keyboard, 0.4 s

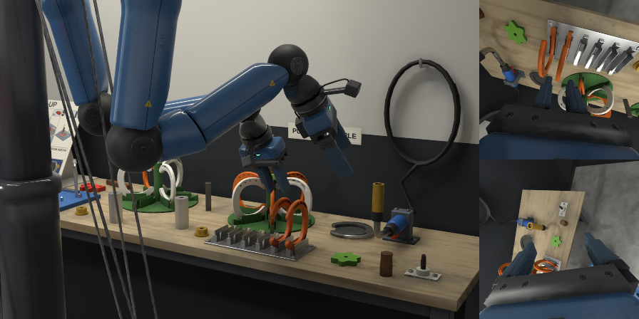R 203 274 1311, 51 83 24, -11 34 -94, 94. L 85 387 1526, 35 89 31, -84 14 53, 28. Base. Camera 544, 0 21 98, 100 1 0

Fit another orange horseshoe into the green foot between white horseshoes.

L> d7 f8 s5 i5 q1 j5
